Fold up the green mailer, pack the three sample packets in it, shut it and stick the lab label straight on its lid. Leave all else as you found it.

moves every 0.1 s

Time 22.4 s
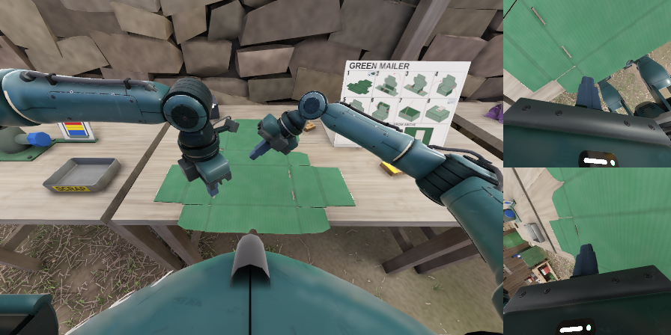C546 R500586347431572500572569498000e597559301 L480581308499600501561501421000e405521299 E500546

R476524508 L522507470500533500500
R489515504 L521508469500533500500
L522509469500532500500
L523512468501530500500
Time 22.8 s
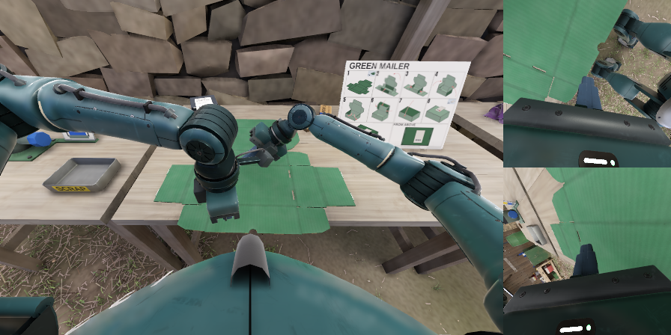C546 R496591348429571501571571499000e592563301 L490585295500600502517502401000e415523304 E500546

L523516468500525500500e532505513
L518519474500515500500e530505510
L512520482
L506514491
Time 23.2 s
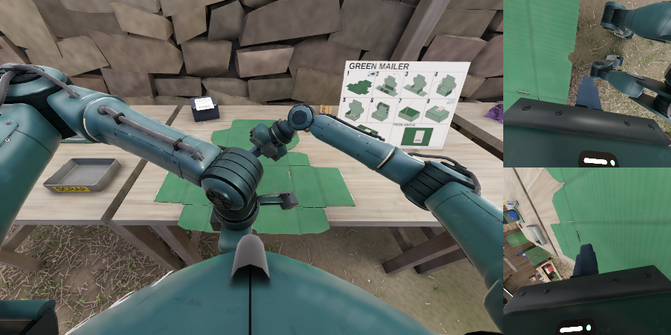C546 R496591348429571501571571499000e592563301 L497593285500600503497503400000e427526309 E500546

hold
hold
hold
R504515506 L497513506
R507528511 L495526510
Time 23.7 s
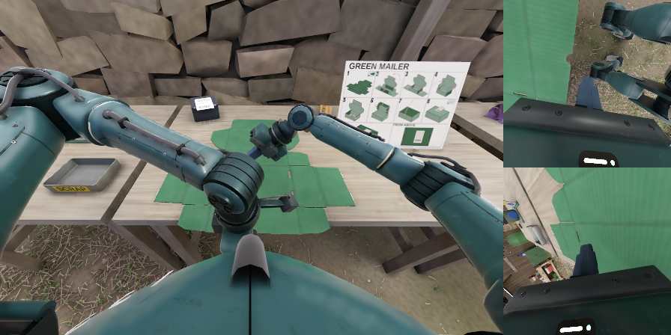C546 R497593350429571501571571499000e592564301 L497596286500600503498503400000e427528310 E500546

R505529508 L495527508
R501521502 L498518503
R500512499 L500509500
L500503500
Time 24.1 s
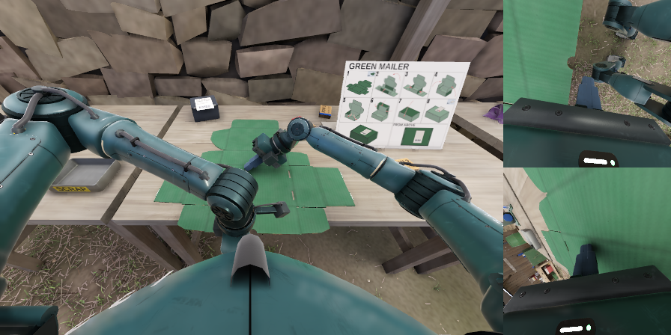C546 R498602351429570501570571499000e591568300 L495604288500600503498503400000e426533310 E500546

hold
hold
R502506503 L499501503
R504507506 L497502506
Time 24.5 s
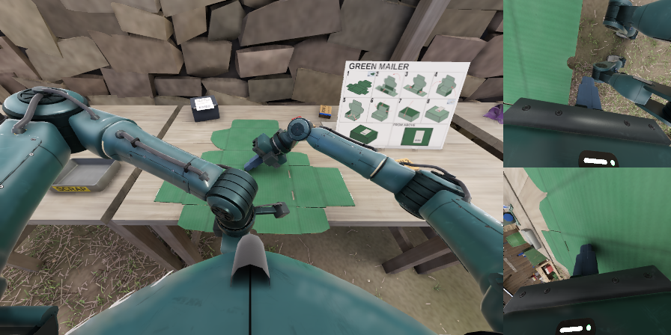C546 R498602352429570501570571499000e591568300 L495604289500600503498503400000e426533310 E500546

R504508506500501499500
hold
hold
R503508503 L499503504
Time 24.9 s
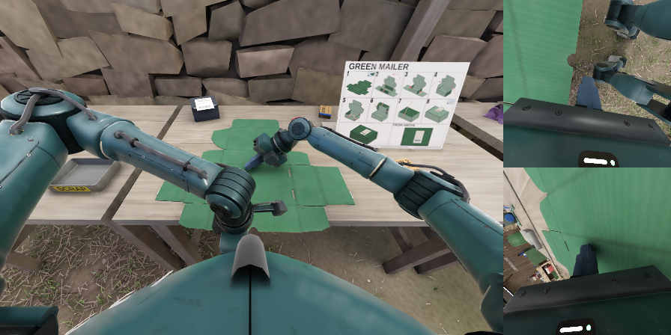C546 R498602353428570501570572499000e591569300 L495605290500600503498503400000e425534310 E500546

L498505506
L498504505
hold
hold
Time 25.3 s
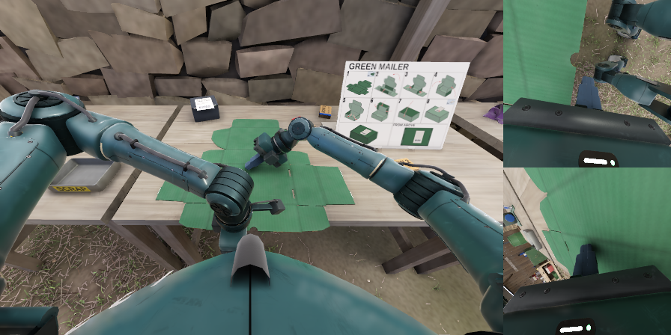C546 R499602353428570501570572499000e591569300 L494606291500600503498503400000e424534309 E500546

hold
L499503503
L498505506
L498504505
hold
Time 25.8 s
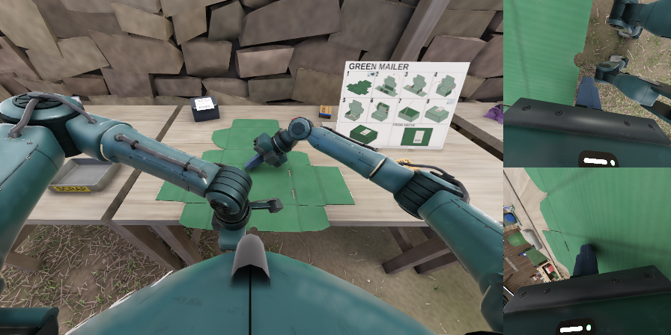C546 R499602353428570501570572499000e591569300 L493607293500600503498503400000e423535309 E500546

hold
L499503503
L497505505
L498503505
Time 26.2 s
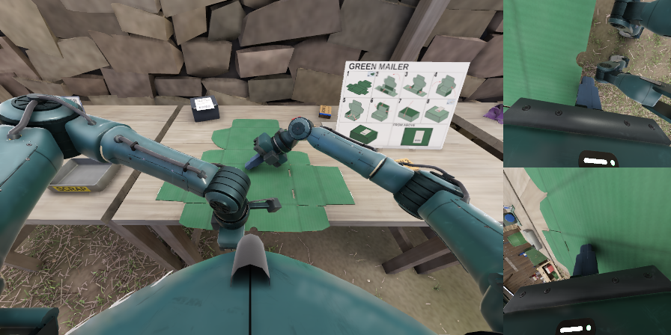C546 R499602353428570501570572499000e591569300 L492609294500600503498503400000e422536309 E500546

L499501503
hold
hold
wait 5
R503515501 L500503512
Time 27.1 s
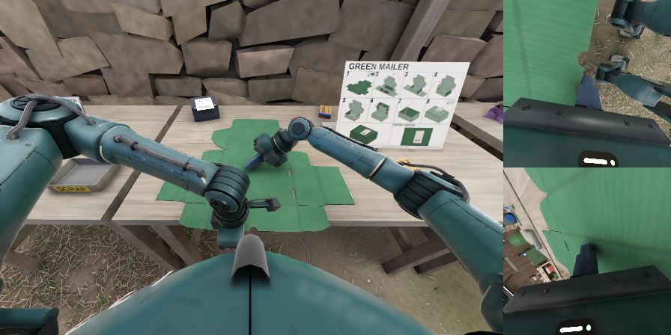C546 R499602353428570501570572499000e591569300 L492609295500600503498503400000e422536309 E500546

R504521501 L500504522
R503522499 L499504526
L500503528
L500503524
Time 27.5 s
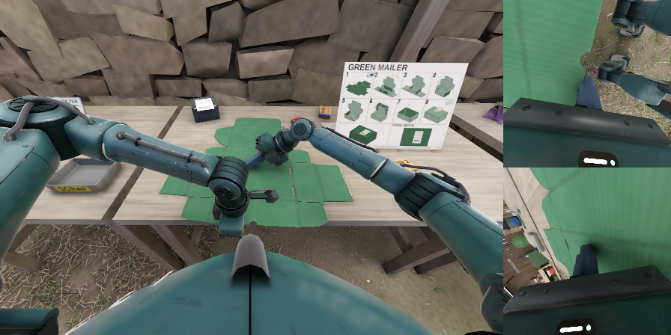C546 R500602357427568506568573500000e591569300 L492609300500600501497500400000e420536309 E500546

hold
hold
L501503515
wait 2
L501502514
L501498514
L501494514
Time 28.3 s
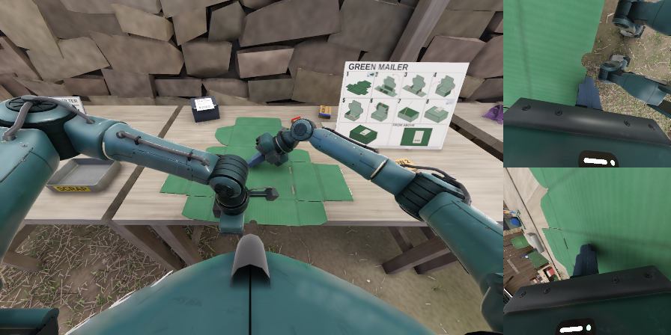C546 R500602356427568506568573500000e592569300 L492609300500600500497500400000e420536309 E500546

L501489515
L501487516
L501485518
L501483518e497485498
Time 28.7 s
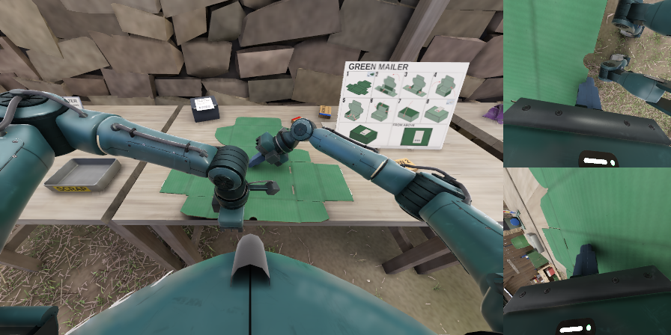C546 R500602356427568506569573500000e592569299 L492604302499600500497500400000e420533308 E500546

Re498502500 L501482521503498499500
L501483524
L501485527
L500489529503498500500
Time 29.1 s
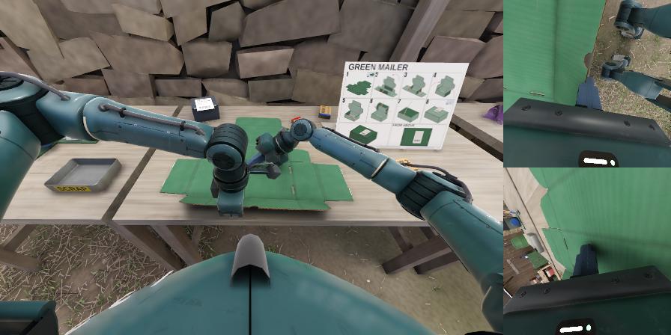C546 R500602357427568507569573500000e592569300 L492595307500600502497502400000e419527308 E500546

L500493532
L500498532
L500501529
L500504528501500500500
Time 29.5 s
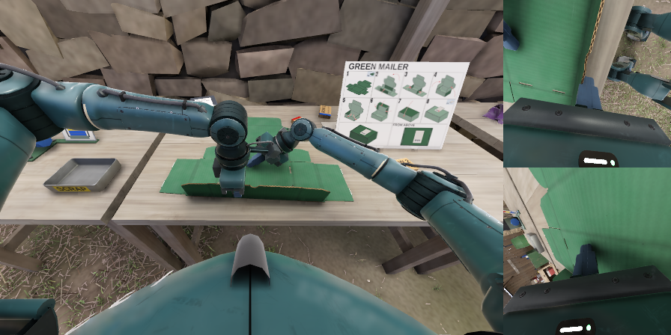C546 R500602356427568506568573500000e592569300 L493591318501600504498504400000e419526307 E500546

L500507527
L499511529502499500500
L499515528504499500500
L499517523505499500500
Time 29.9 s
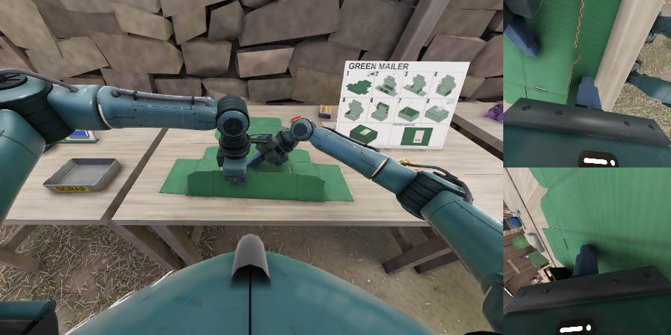C546 R500602356427568506568573500000e592569299 L493593328501600506498506400000e420528308 E500546

L499518520505499500500
L499520519505499500500
L499525519505499500500
L498529518505499500500
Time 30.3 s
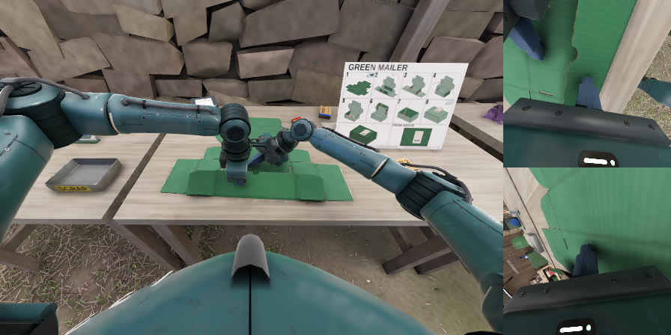C545 R500602357428569507569573500000e592569300 L493597332501599511498511401000e422530309 E500546

L498533518506499500500
R500504503499500500500 L500503504499500500510
L500502503497500500505
hold
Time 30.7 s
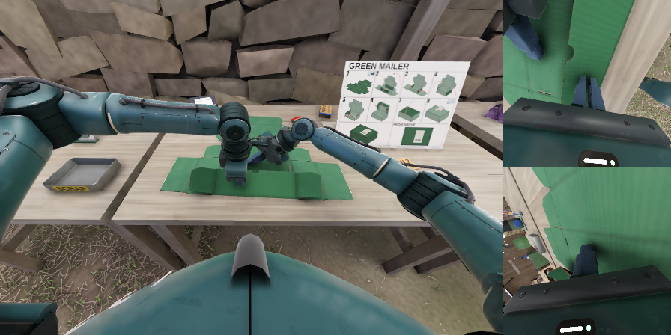C546 R500601357427567508568574500000e592568299 L493597331501599511498511401006e421530308 E500546

hold
hold
hold
hold
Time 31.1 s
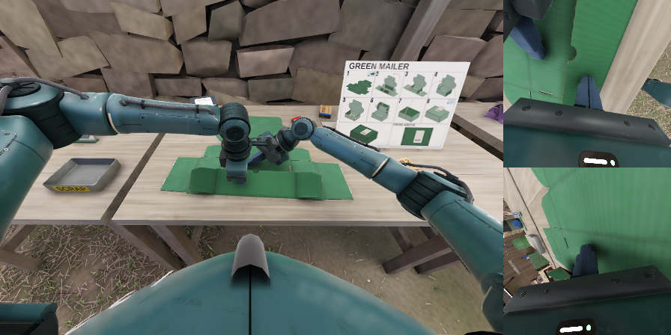C546 R500601357427568508568573500000e592568299 L493597332501599513498513401000e421530308 E500546

hold
R500514498 L506502504499502501500
R500522498 L511496506499503501500
R500523498 L511487500498503500500
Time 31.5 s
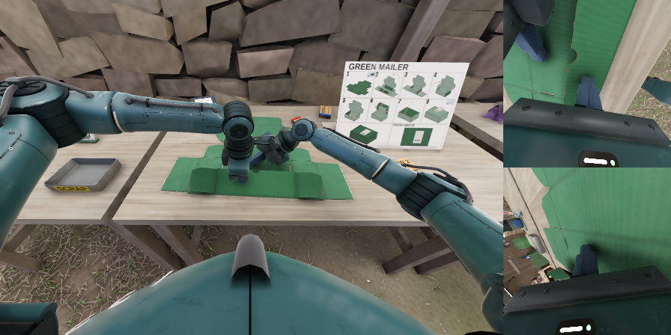C546 R500602358426567508567574501000e592569299 L495595333500599512496512401000e424530309 E500546

L505481488495501500500
L500481477495500500500e495487497
L496487471495500500500
L485499465495500500500
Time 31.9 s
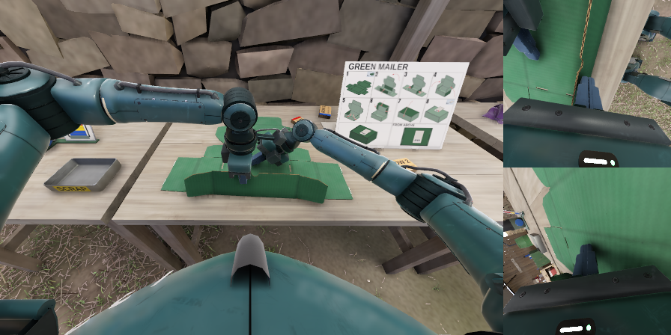C546 R500602358425566508566575501000e592570299 L496588324500600506495506400000e423526309 E500546

L472510463494500500500
L461518474495500500500
L455522486
L451524492e457509476
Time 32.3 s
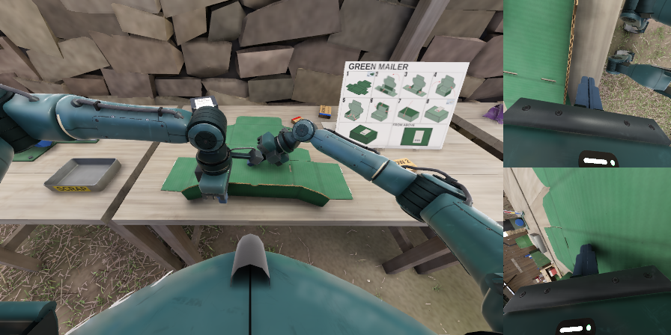C546 R500602358425566508566575501000e592570299 L481594312500600500495500400000e407529302 E500546

L451523496
L460514506
L468506516499499500500
L477502524499492500500
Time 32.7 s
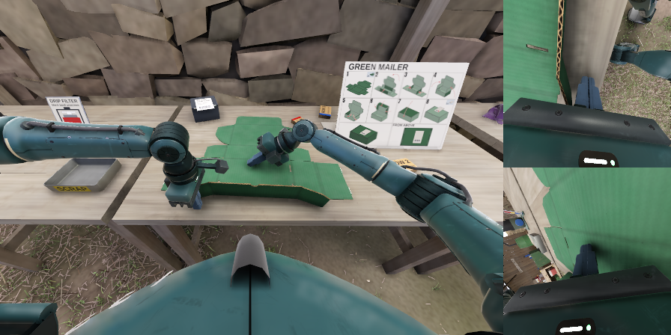C546 R500602358425566508566575501000e592570299 L463600314500600500495500400000e393532292 E500546

L483502529500483501500
L491502533500474501500
L499501535500468500500e510497509
L507501534500465500500
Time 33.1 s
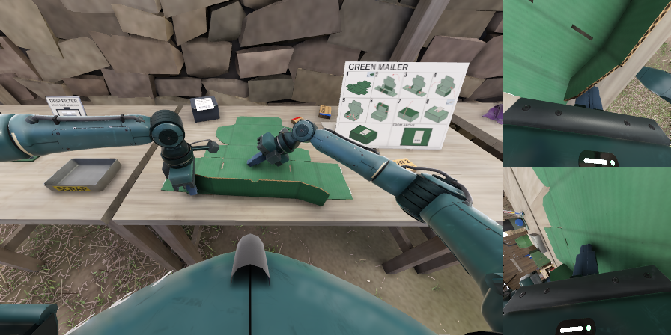C546 R500602358425566508566575501000e592570299 L458600326500600500530500405000e394532293 E500546

L515501531500464500500
L522502526500464500500
L527502520500465500500
L531501512500465500500
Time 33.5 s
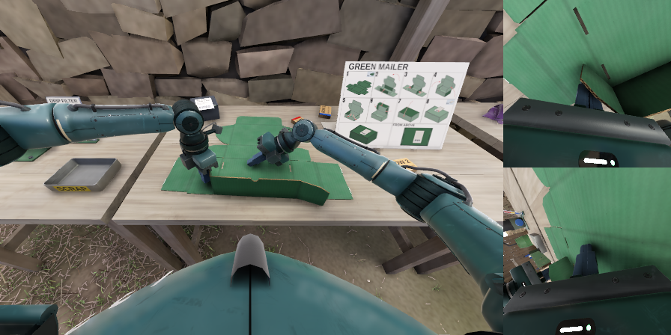C546 R500602358425566508566575501000e592570299 L467600337500600500575500433000e404533300 E500546

L533502504500464500500e527496515
L532502496500464500500e524495512
L529501489500466500500
L525501481500474500500
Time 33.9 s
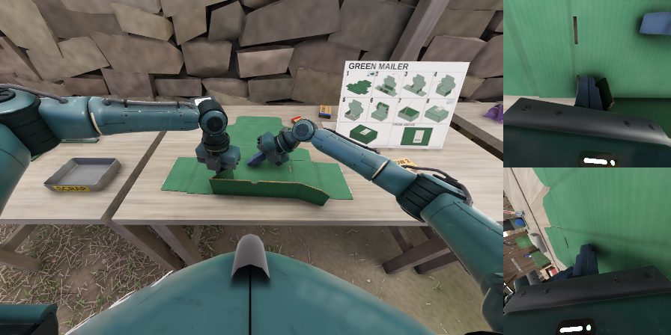C546 R500602358425566508566575501000e592570299 L480600336500600500598500480000e414532306 E500546

L519501478500484500500
L511501485
hold
hold
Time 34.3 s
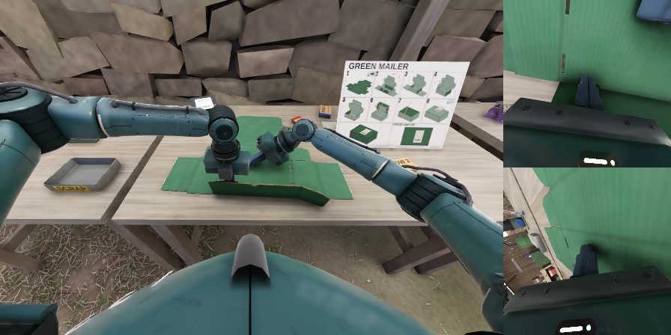C546 R500602358425566508566575501000e592570299 L486600329500600500600500494000e416531307 E500546

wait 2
L499502501
L499503502499499500500
L499503502
hold
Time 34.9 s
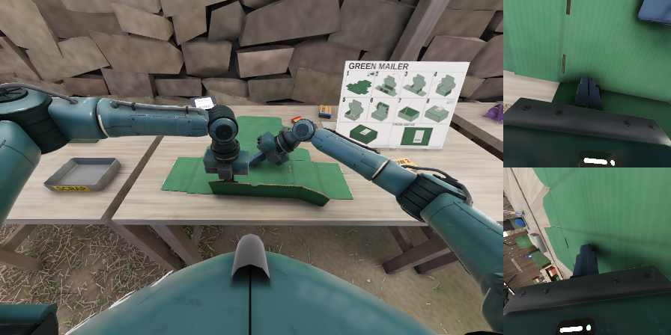C546 R500602358425566508566575501000e592570299 L486600329500600500600500495000e416532307 E500546

hold
L492495515
L485484527
L486465523
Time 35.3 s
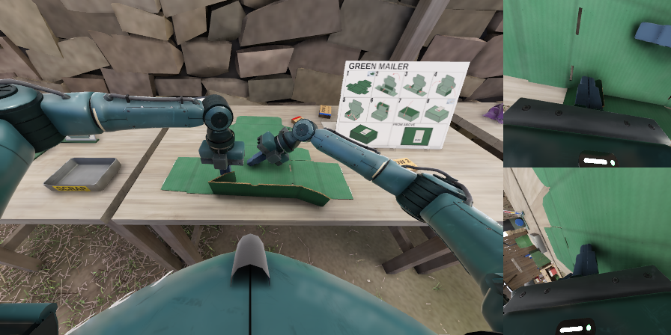C546 R500602358425566508566575501000e592570299 L482595336500600499600500495000e415530306 E500546

L491452509500500500500
L497457489e492475493
L502471472
L507487457500500500500
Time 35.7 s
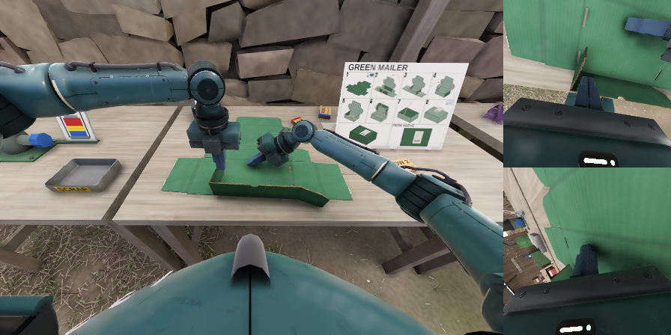C546 R500603358425566508566575501000e592570299 L481579328500600501600500495000e412522304 E500546

L509502449
L507524461
L504540481e502515504
L503532505e504511504
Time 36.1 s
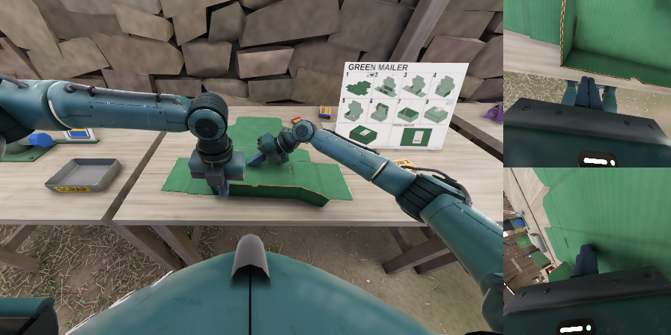C546 R500602358425566508566575501000e592570299 L484589314500600501600500494000e411524303 E500546

L502514521
L502504524
L501502519
L500502512
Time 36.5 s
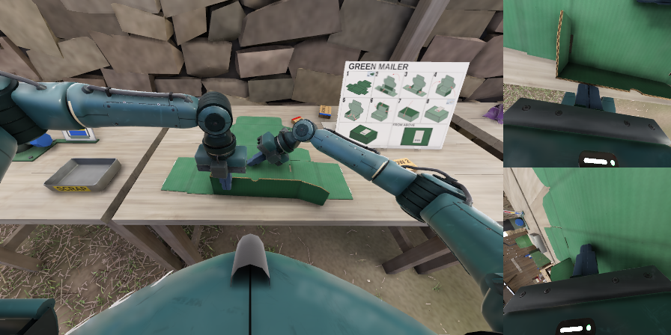C546 R500602358425566508566575501000e592570299 L485590322500600500600500494000e413526305 E500546

L500499505
L498481502
L495463503
L488469519
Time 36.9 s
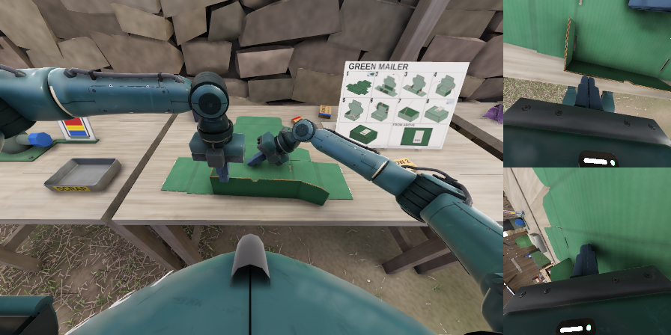C546 R500602358425566508566575501000e592570299 L483580323500600501600500494000e412522304 E500546

L481485539
L477496551e497501499
L475500554e501501501
L474504554
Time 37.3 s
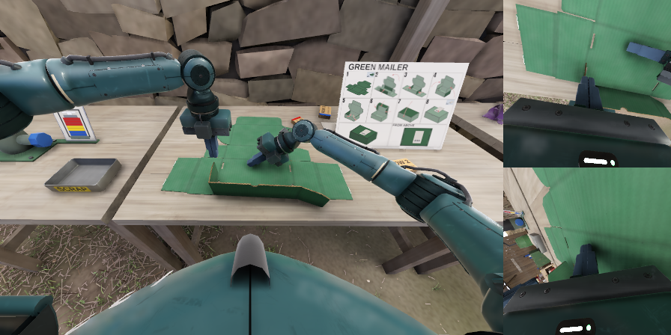C546 R500602358425566508566575501000e592570299 L473578344500600500600500495000e411522303 E500546

L473510553
L472518551
L470524548500500499500
L469527547
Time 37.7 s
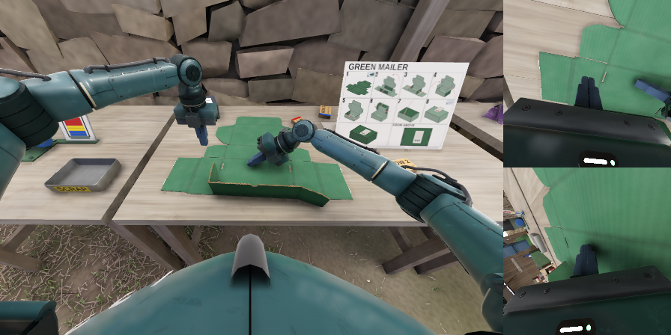C546 R500602358425566508566575501000e592570299 L460585364502600499600498495000e414528305 E500546

L471530545501500499500
L478539534e517520509
L486545522e514519506
L494539511
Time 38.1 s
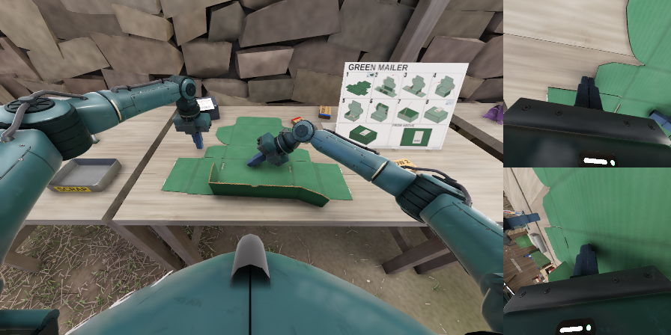C546 R500602358425566508566575501000e592570299 L452601376502600500600498495000e420536309 E500546

L499528505
L500515502
hold
hold
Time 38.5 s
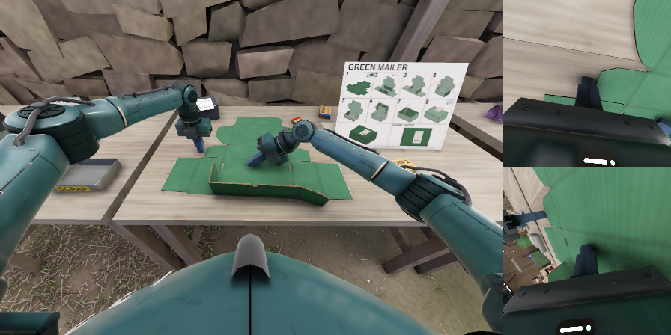C546 R500602358425566508566575501000e592570299 L452604377502600500600498495000e421539309 E500546

L505507499
L511505497
L515504496
L515504497
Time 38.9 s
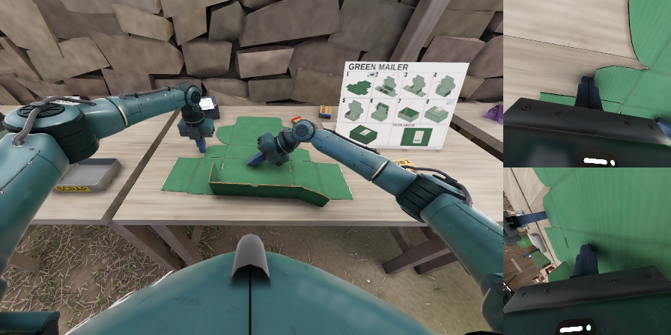C546 R500602358425566508566575501000e592570299 L454604376501600501600499495000e422539309 E500546

L512502498499501498500
L511500498
L511497498
L511494498
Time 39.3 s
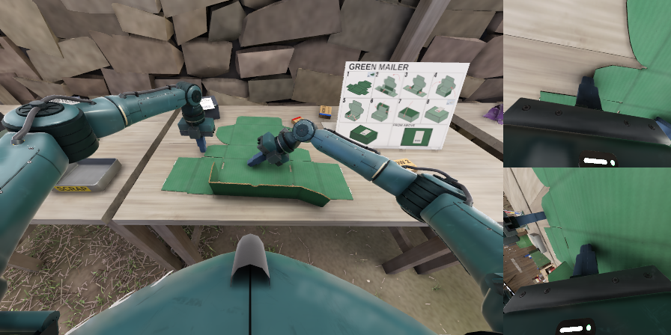C546 R501602358425566508566575501000e593570299 L455602376500600501600500495000e422538309 E500546

L511491498
L512488498
L514485498499501497500
L516483498
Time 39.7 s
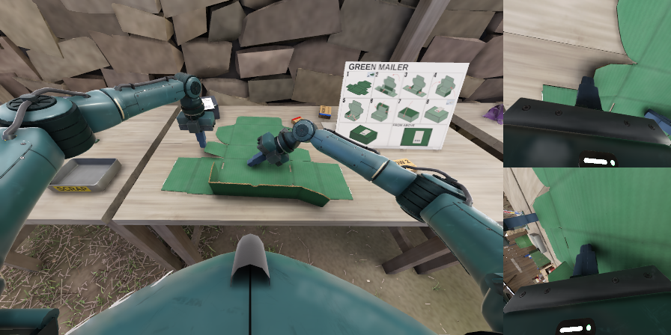C546 R500602358425566508566575501000e592570299 L456596376501600501600499495000e422536309 E500546

L522482498498501497500
L527483498498501497500
L534487497499501497500
L538493497499501497500e519494505
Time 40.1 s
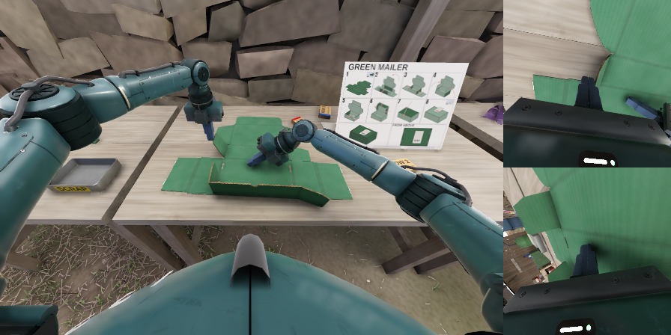C546 R500602358425566508566575501000e592570299 L467588375504600500600496495000e426532310 E500546

L537498498e521495504
L535502499499500497500
L533511499499500495500
L529519500499500494500
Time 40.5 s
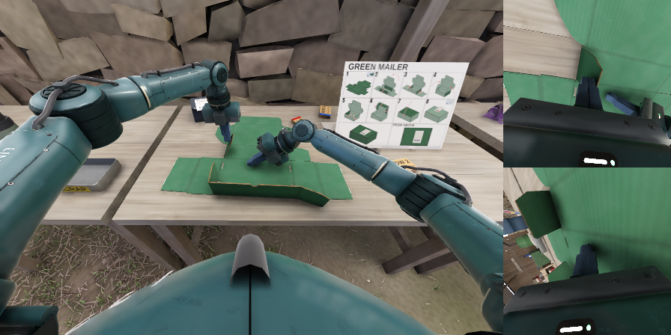C546 R500602358425566508566575501000e592570299 L481590374509600500599491495000e435532312 E500546

L521525500499500494500
L514528500500500494500
L506527501500500496500
L501522502500500497512
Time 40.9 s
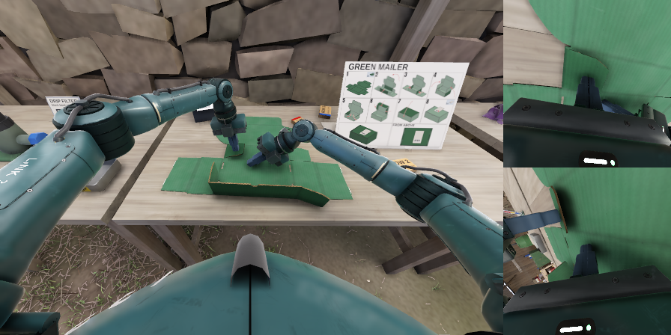C546 R500602358425566508566575501000e592570299 L487600373516599499599484495001e436539312 E500546

L493502502500500501500
L484482503500500505521
Re496504500 L476476504500500507500e493480499
R500521498 L473478503500500508518
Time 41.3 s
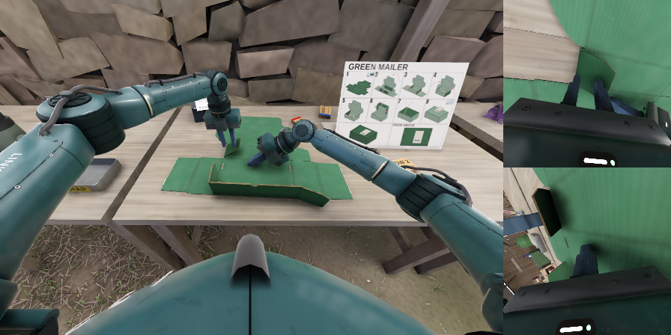C546 R500602358425566508566575501000e592570299 L479593374509600500599491495030e434536312 E500546

R499512498 L479473499500500508500
R502501498 L490469494500500508518
R516487498499500496500 L505478485
R534475500499500495500 L517492477500500502520
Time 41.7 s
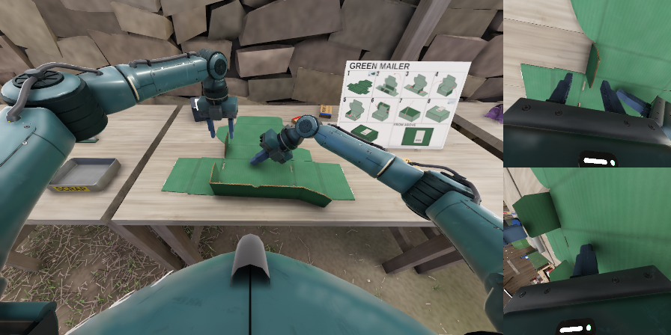C546 R505598356428569507569572500000e594568298 L477582369500600500600500495057e431528310 E500546

R546476506499500490500 L522500473
R551487511498500484500e514471503 L523504472499500500520e498495499
R554496514497500478500 L523509472
R557499516497500475500 L525513471500500499520
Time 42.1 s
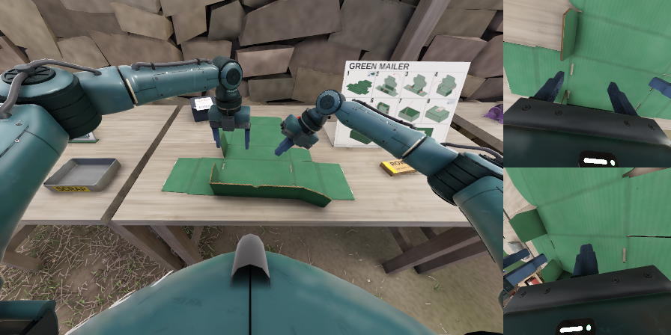C546 R527593361448585504585552498000e601557299 L487585357500600500600500495086e430526310 E500546

R558501516497500474500 L525517471
R558501516497500474500 L524521472500500500510
R559500517497500473500 L518532478
R556502516498500475500 L511541487e505518502
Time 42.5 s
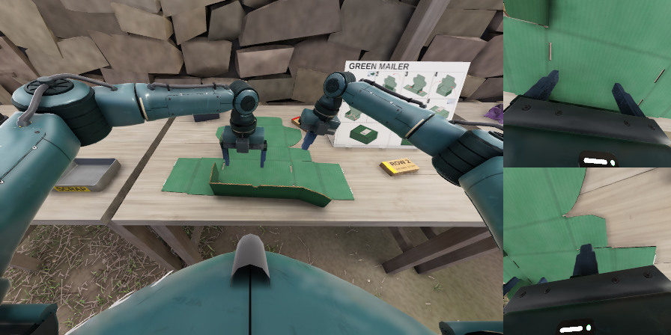C546 R552593368484599500599516496000e598547303 L496596346499600501600501495100e431530311 E500546

R541516511498500481500 L504538494e503515501
R524530506499500489500e495503502 L501525499
R511532503500500495500 L500515500
R503525502500500498500 L500517500
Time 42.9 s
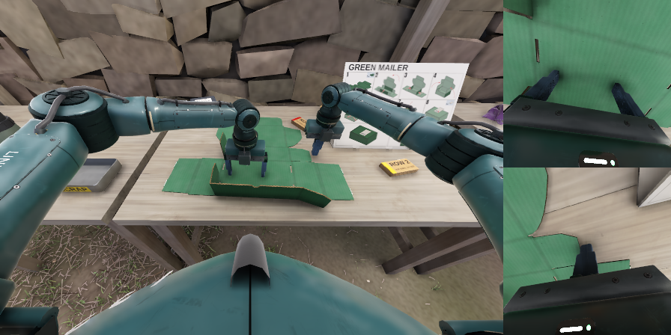C546 R562604371498600499600502496000e596547305 L497603346500600501600500495099e433534312 E500546

R500516501 L500518500499501500500
hold
hold
R496506498
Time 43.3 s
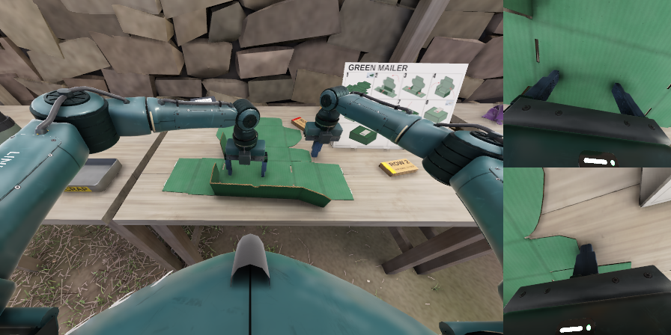C546 R562604371499600500600501496000e596548305 L497603346500600501600500495099e433535312 E500546

R492504496
R488504496
R487503499
R488502500
